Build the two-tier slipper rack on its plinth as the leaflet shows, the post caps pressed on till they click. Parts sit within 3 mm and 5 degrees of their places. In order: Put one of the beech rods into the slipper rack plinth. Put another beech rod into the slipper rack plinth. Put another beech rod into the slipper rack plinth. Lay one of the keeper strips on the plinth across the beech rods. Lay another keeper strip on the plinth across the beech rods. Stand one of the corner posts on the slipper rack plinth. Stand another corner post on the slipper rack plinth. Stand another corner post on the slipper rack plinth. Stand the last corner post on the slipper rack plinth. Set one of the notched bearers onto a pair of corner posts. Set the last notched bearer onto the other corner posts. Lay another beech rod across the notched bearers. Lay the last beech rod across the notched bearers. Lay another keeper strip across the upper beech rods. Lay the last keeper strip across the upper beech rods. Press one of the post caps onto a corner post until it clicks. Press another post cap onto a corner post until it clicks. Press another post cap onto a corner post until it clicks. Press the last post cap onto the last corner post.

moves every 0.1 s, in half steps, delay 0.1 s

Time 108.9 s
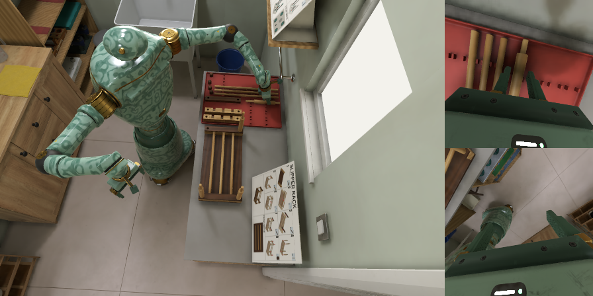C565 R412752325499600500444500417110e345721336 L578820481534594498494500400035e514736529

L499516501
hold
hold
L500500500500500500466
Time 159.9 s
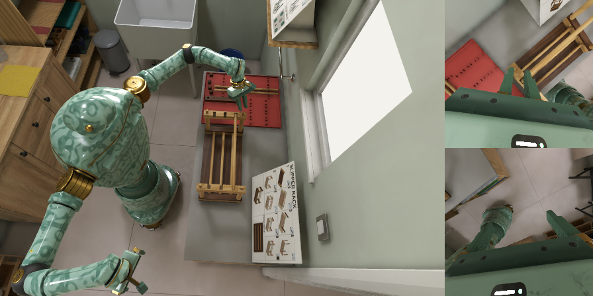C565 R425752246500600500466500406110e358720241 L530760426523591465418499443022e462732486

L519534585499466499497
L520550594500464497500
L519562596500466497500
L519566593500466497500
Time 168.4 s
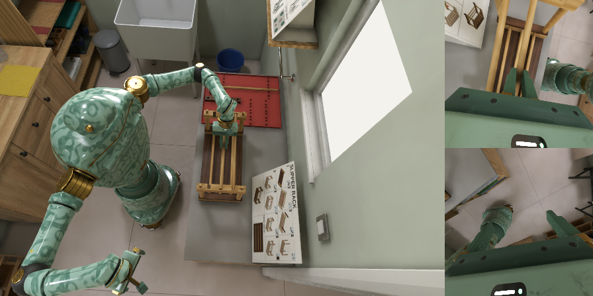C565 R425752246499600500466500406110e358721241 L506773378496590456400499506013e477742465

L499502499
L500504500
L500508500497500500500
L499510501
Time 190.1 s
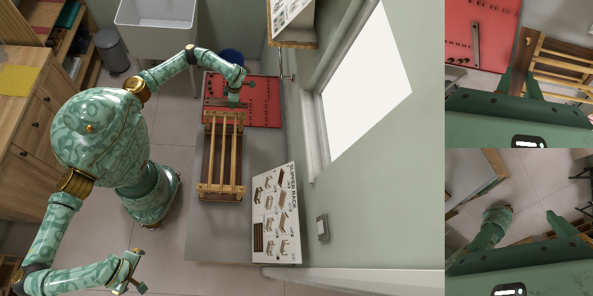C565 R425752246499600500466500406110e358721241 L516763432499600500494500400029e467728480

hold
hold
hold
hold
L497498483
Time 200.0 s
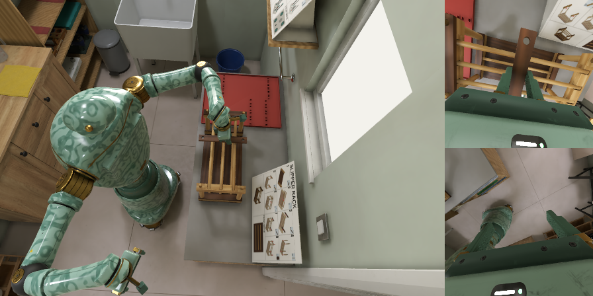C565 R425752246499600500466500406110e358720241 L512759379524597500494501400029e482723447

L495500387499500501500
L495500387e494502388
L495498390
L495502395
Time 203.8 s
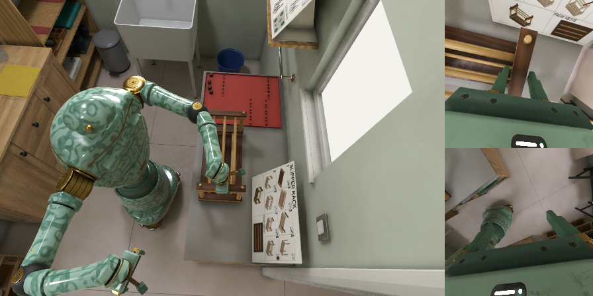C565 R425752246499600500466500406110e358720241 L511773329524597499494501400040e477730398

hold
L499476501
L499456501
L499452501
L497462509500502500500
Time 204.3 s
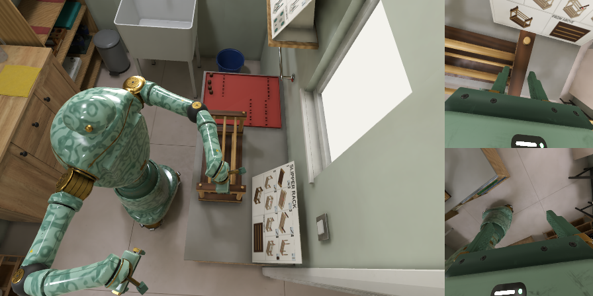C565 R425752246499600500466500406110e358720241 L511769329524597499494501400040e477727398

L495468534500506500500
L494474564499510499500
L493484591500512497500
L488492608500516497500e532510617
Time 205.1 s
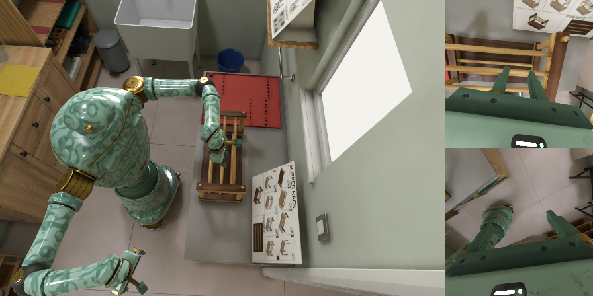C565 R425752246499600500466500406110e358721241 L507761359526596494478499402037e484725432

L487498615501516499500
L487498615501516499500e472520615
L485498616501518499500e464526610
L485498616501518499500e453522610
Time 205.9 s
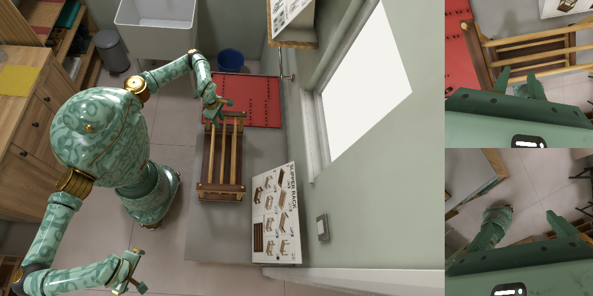C565 R425752246500600500466500406110e358720241 L501760407526595485454499411034e468733480

L485504613501518499500
L485510613500516500500
L485526611500516500500
L488542602500516500500
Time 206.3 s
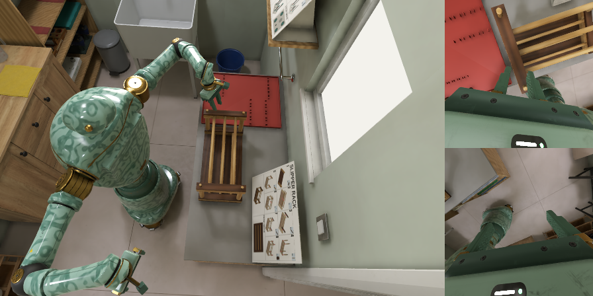C565 R425752246499600500466500406110e358720241 L497761431525595481442499418034e447733498

L488558596501516499500
L488564594500514497500e406490529
L486566592500514497500
L486564592500514500500
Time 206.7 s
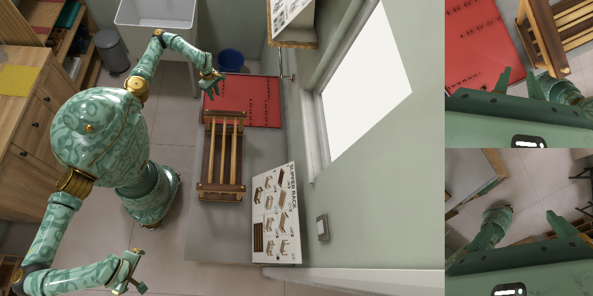C565 R425752246500600500466500406110e358720241 L495772451524594478434499425034e425730507

L488566594500514500500
L489566592500512500500
L488566591e463508504
L488566591501504499500e473514502
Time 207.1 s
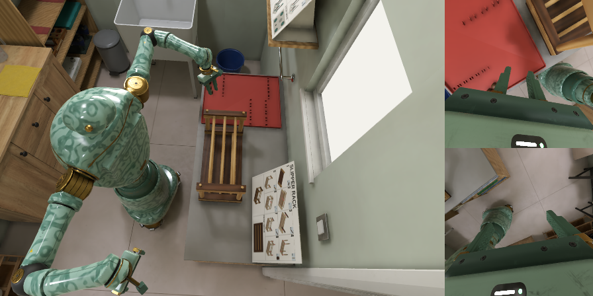C565 R425752246500600500466500406110e358721241 L492787471522594474427498432034e412729509

L488566591e476514502
L488566588
L490558574
L494552558
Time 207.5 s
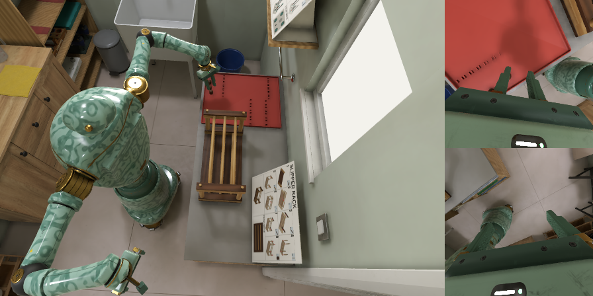C565 R425752246500600500466500406110e358720241 L489801490522594474425499433034e407732510

L498540531
L499526510
L499512501
hold
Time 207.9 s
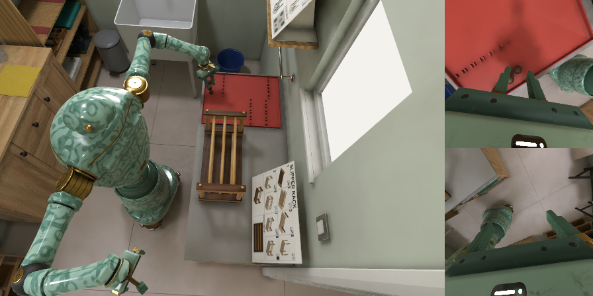C565 R425752246499600500466500406110e358720241 L488810498522594474426499433034e408734510

hold
hold
hold
L500518500
L500538497499500501500
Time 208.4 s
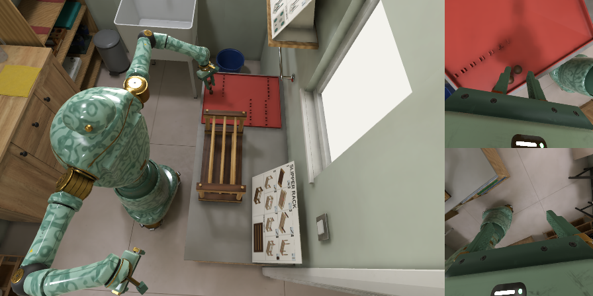C565 R425752246499600500466500406110e358720241 L488811498523594474426500433034e408734510

L500546497
L500544500e516512498
L500536500e511516500
L500530500e510508498
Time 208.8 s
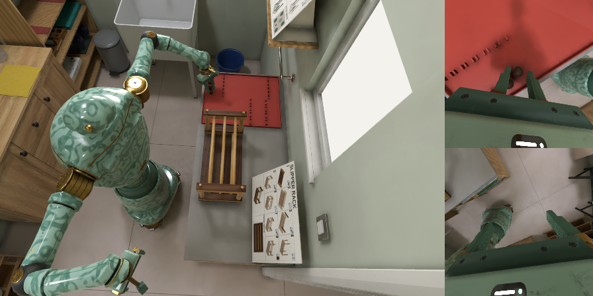C565 R425752246499600500466500406110e358721241 L488820498522594474426499433034e412735509

L500516500e508502500
hold
hold
L499500501500500500466
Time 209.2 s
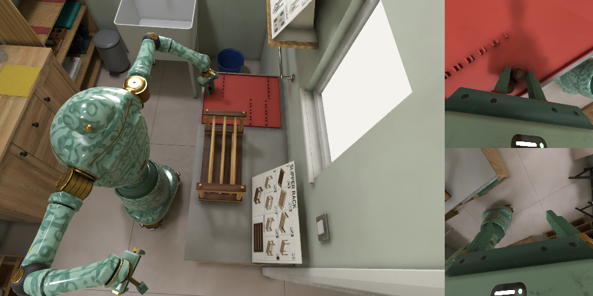C565 R425752246499600500466500406110e358720241 L488824498522594474426499433034e413737509

hold
hold
hold
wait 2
L497474500
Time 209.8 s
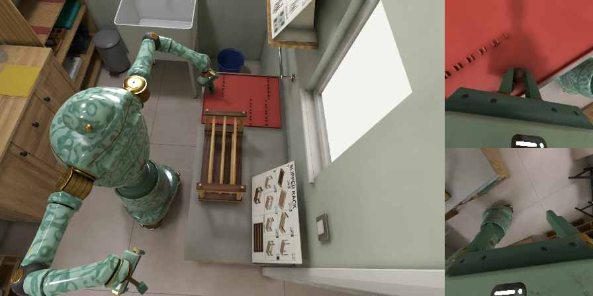C565 R425752246499600500466500406110e358720241 L488824498522594474426499433023e413737509

L499444499
L501422484
L506414465
L512418442
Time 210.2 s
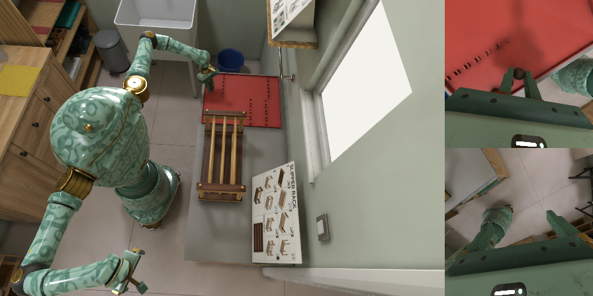C565 R425752246499600500466500406110e358720241 L488814497522594474426499433023e409735510

L516426423
L520430413e518494498
L520430411e524498498
L520432411e537498496
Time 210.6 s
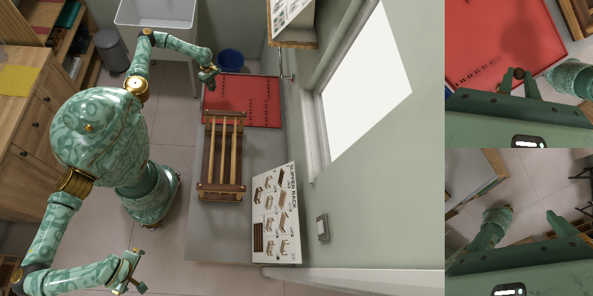C565 R425752246499600500466500406110e358720241 L492797482522594474426499433023e410731510

L518432409500500500500e544496495
L518432409e551500493
L518434412
L520432413
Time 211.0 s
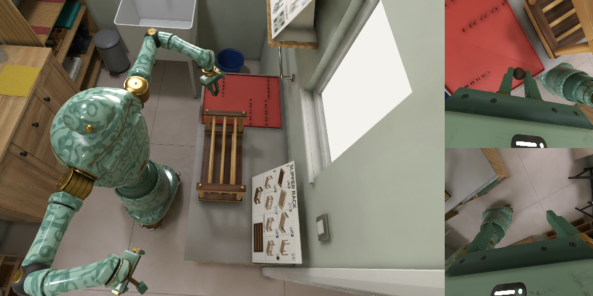C565 R425752246499600500466500406110e358721241 L496783463522594475426499433023e419731509

L517434413499500499500
L517436416
L515442420
L513458438
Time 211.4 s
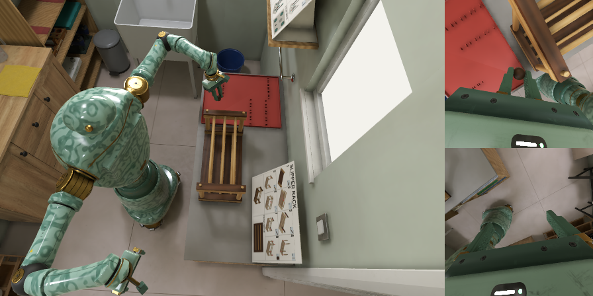C565 R425752246499600500466500406110e358721241 L500768445522594475426500433023e434732505

L510474452
L513486440
L517490416
L522494396e581502442
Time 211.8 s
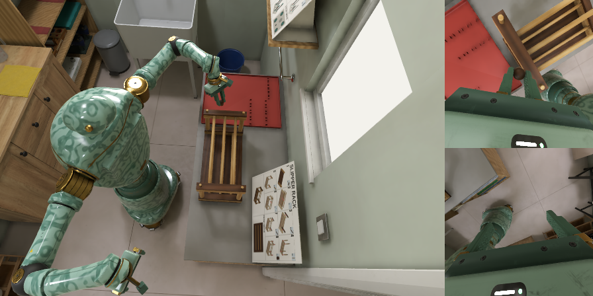C565 R425752246499600500466500406110e358721241 L503762432522594475426500433023e447734498

L523496392
L522494391
L521494392
L521494389
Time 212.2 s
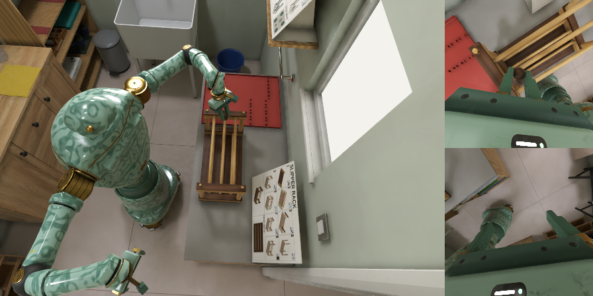C565 R425752246499600500466500406110e358721241 L508761409522594475426500433023e465734483

L522494391
L523496389
L522496391
L522496391
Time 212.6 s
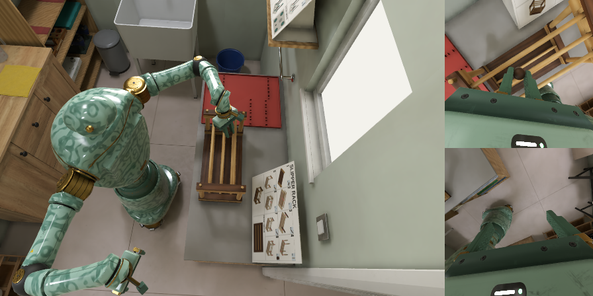C565 R425752246499600500466500406110e358721241 L513760386522594476426500433023e478732463

L522494391
L523496392499502499500
L523496392
L522496391
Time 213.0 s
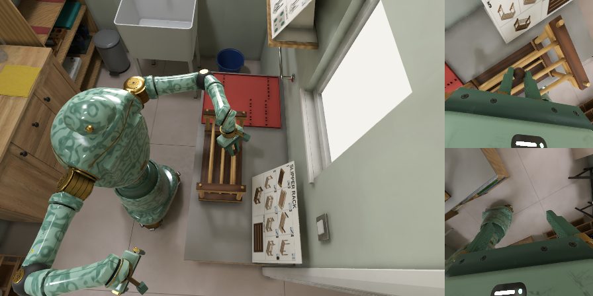C565 R425752246499600500466500406110e358721241 L519759362522595476425500434023e484730441

L522496393
L522496396
L521500403499500499500
L516514426
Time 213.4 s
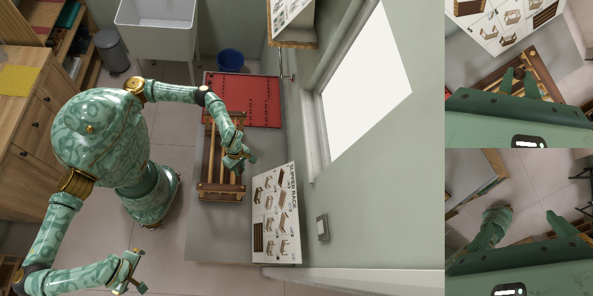C565 R425752246499600500466500406110e358721241 L524758339522595476425500434023e483727415

L510528455
L508530480
L504524496
L501512501
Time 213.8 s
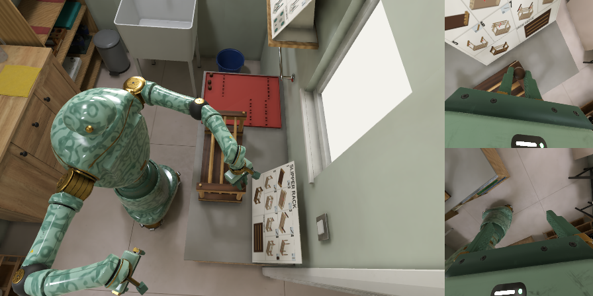C565 R425752246499600500466500406110e358721241 L526762328522594476425501434023e479729402

hold
L499500501
hold
hold
hold
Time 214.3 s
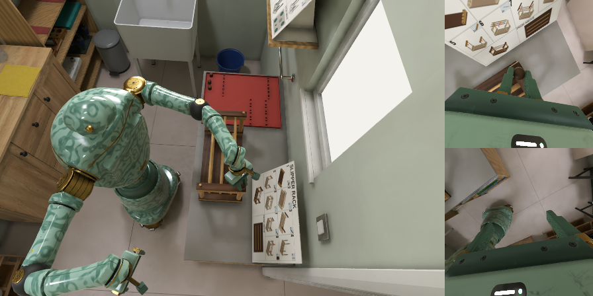C565 R425752246499600500466500406110e358721241 L526765328523594475425501434023e479730403

L501502501
L500504503
L499506501
L499510501
L500514500
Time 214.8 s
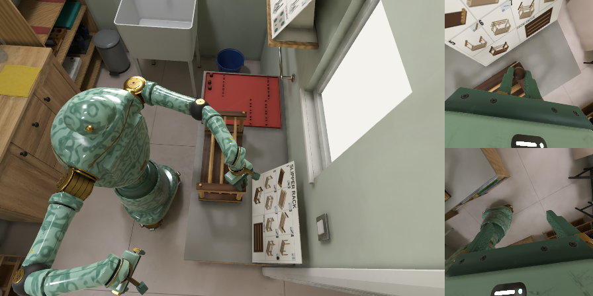C565 R425752246499600500466500406110e358721241 L527766328523594475425501434023e479730403

L501516501
L499516501
L499518501
L499516501
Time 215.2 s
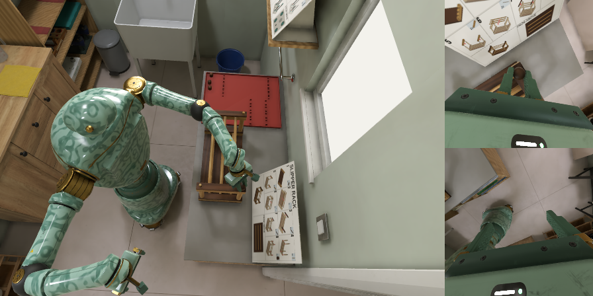C565 R425752246499600500466500406110e358721241 L527769328523594475425501434023e480732403

L501520501
L501522501
L501524501
hold
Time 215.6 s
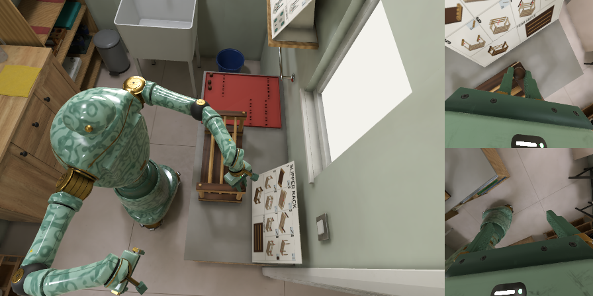C565 R425752246500600500466500406110e358721241 L526769328524594474425501434023e480733404

L503522500
L503518500
L501512501
L500502500
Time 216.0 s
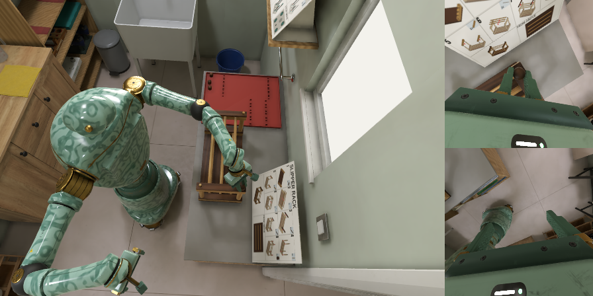C565 R425752246500600500466500406110e358721241 L526769328524594474425501434023e480733404

L500494500
L500490500
L499488501
hold
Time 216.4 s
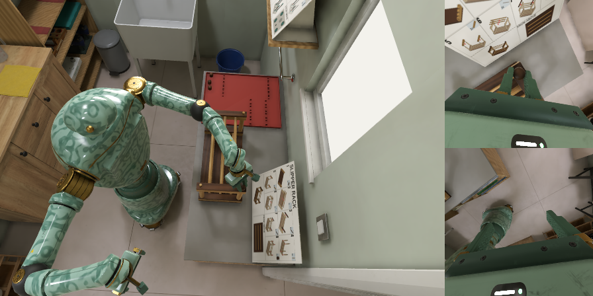C565 R425752246499600500466500406110e358721241 L527769328523594475425501434023e480732403

L499496501499498501500
hold
hold
L499496501
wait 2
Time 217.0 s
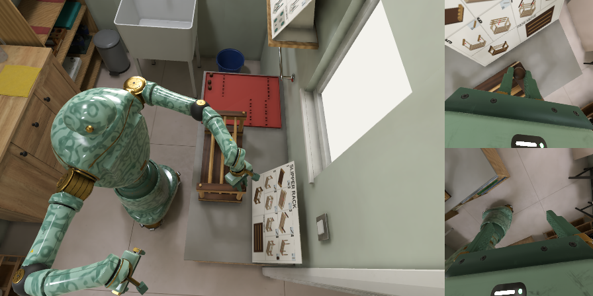C565 R425752246499600500466500406110e358721241 L527768328523594475425500433023e480732403

hold
L499500501
L499504501
L499508501
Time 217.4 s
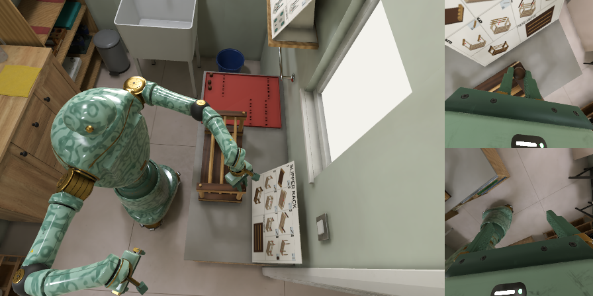C565 R425752246499600500466500406110e358721241 L527769328523594475425500433023e480732403

L499506501500500500511
L499504501
hold
hold
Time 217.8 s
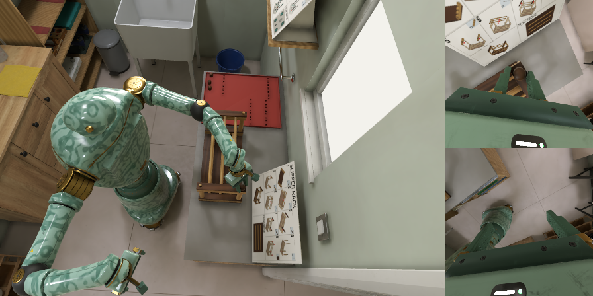C565 R425752246499600500466500406110e358721241 L527770328523594475426500433034e480733404

hold
hold
L499476501
L499454501
L497448500
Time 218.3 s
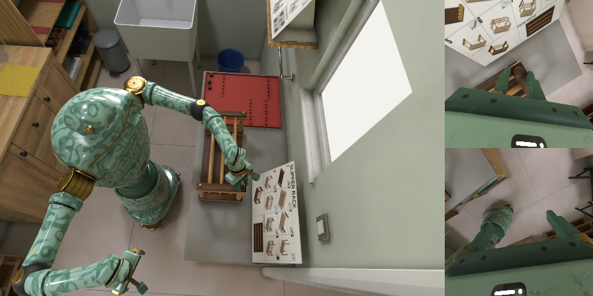C565 R425752246499600500466500406110e358721241 L527767328523594475425500433034e480732404

L497452503
L496458513
L494464533501496501500
L486480567503490503500
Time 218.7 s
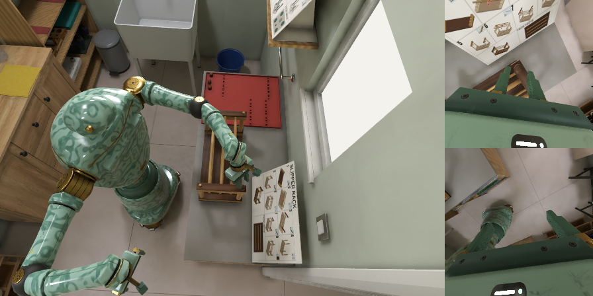C565 R425752246499600500466500406110e358721241 L526757330523594475426500433034e479727403

L482496597504486504500
L480506614504484507500
L477508614504482507500
L474508614506482508500
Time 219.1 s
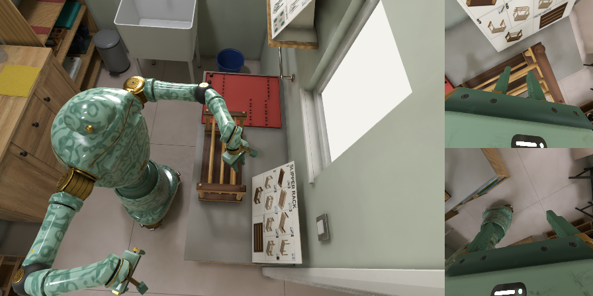C565 R425752246499600500466500406110e358721241 L522757350522595479433499426034e484727422

L474508616506484508500
L474508616506484508500
L475510615506484508500
L475510618506482508500
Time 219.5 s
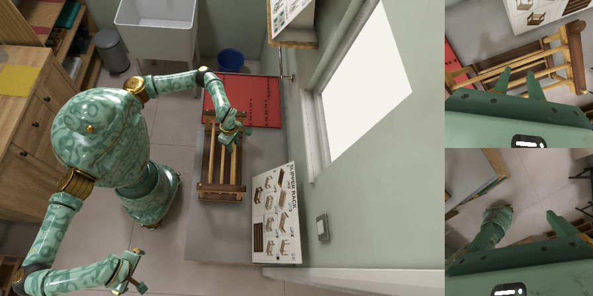C565 R425752246499600500466500406110e358721241 L517758371520597484442499419034e483726445

L475508615506482508500
L475508615506484508500
L475508615506484508500
L474508616506482508500
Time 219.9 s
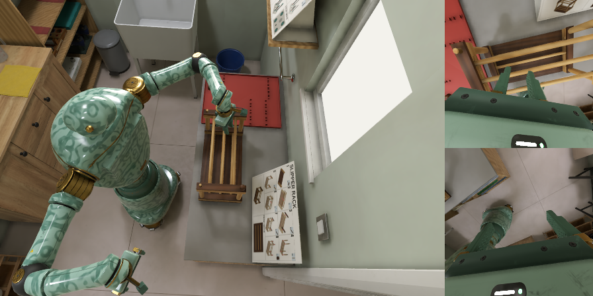C565 R425752246499600500466500406110e358721241 L511760398517598490453499412034e477726465

L473510618504482510500
L472510615503484508500
L474510614503484508500
L474514614504482510500
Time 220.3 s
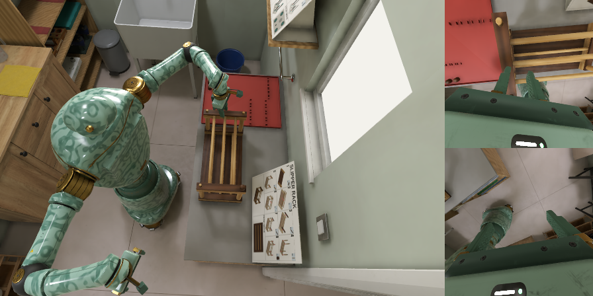C565 R425752246499600500466500406110e358721241 L505762422512599494465499406034e465727483

L474522614504482510500
L477536611503484508500
L477548605503484508500
L476556599504484507500
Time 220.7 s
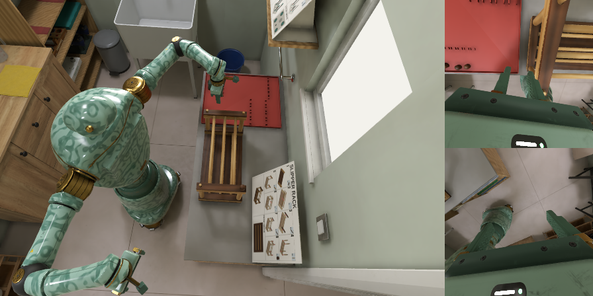C565 R425752246500600500466500406110e358721241 L500768446507600496477498403034e450731496

L476560597503486506500
L478562595502486507500
L479562597502486507500
L478562595503488506500
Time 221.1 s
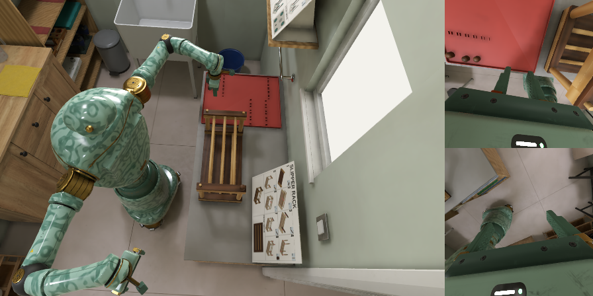C565 R425752246500600500466500406110e358721241 L495781466502600498487498401034e435735504

L479560594501490504500
L478562595500492503500
L479560594501496501500
L479560594
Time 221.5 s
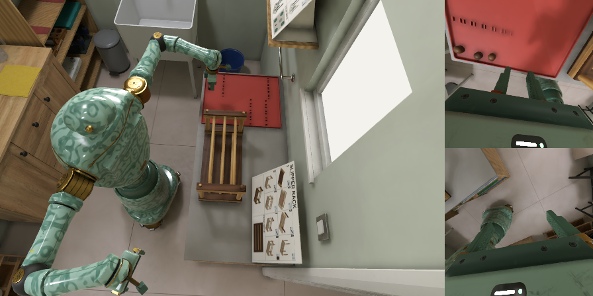C565 R425752246500600500466500406110e358721241 L490795486499600498494498400034e423736508

L480558589
L483556575e476514505
L488548555
L496536530
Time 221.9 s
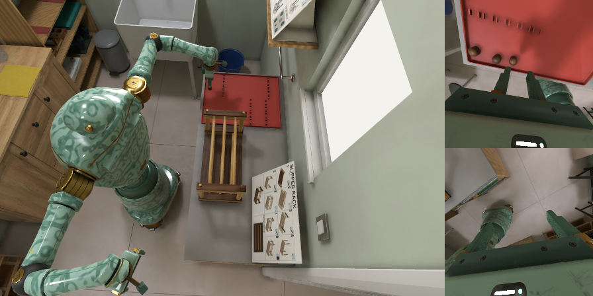C565 R425752246500600500466500406110e358721241 L486807504499600499494499400034e416737509

L497526511
L500512500
hold
hold
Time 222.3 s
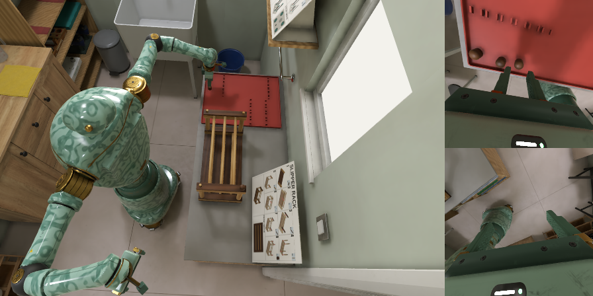C565 R425752246499600500466500406110e358720241 L486812506499600499494499400034e416738509

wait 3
L500518500
L500538500
L500546500
L500544500
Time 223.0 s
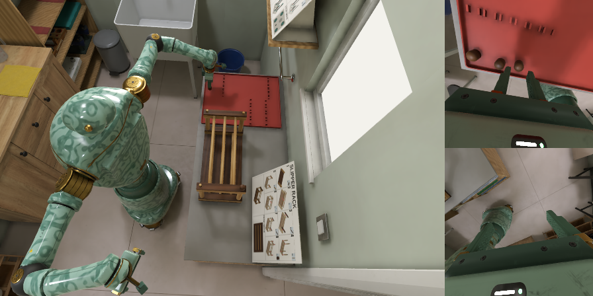C565 R425752246500600500466500406110e358720241 L486816506499600499494499400034e418738509

L500536500500500500500
L500530500
L500516500
hold
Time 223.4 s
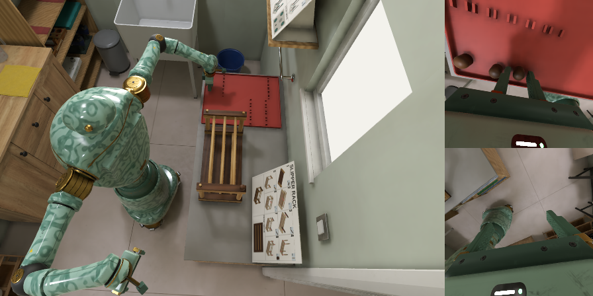C565 R425752246499600500466500406110e358720241 L486824506499600499494499400034e421738508

hold
L497500500500500500466
hold
L500500500
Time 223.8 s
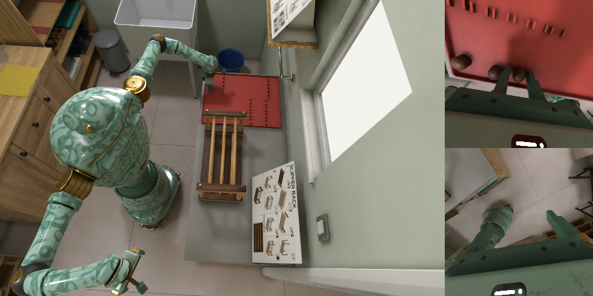C565 R425752246499600500466500406110e358720241 L486825506499600499494499400023e421738508

hold
hold
hold
L500472500e486504503
L500444497e476502502
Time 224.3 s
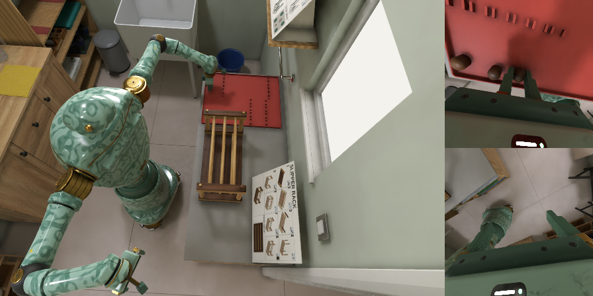C565 R425752246499600500466500406110e358720241 L486824506499600499494499400023e421738508

L497422480500506500500e475498503
L495416459500512500500
L495418436500520500500
L496426418500524503500
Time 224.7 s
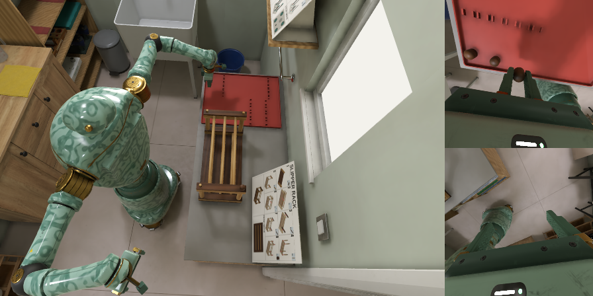C565 R425752246499600500466500406110e358720241 L486810502500600499490499400023e416738509

L495432410500526503500
L495434407499528501500e523498497
L494434405499530501500
L497432405499530501500
